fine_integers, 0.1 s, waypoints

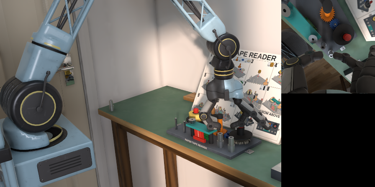R 637 -90 84, 2 0 -100, 83 -56 1, 27, tips 0 -26 158, 30 125 157, 0 24 160, -30 125 157. Base. Camera -125 -1006 621, 43 85 -32, 87 -48 -9
63706,-8987,8438,27692,14755,267,2738,0,-2643,15755,3034,12477,15672,0,2425,16025,-3034,12463,15693,0,0,0

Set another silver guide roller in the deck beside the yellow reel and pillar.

62466,5381,12438,25085,18834,194,2726,0,-2676,15815,3034,12490,15658,0,2413,16017,-3034,12422,15793,-8,0,-2
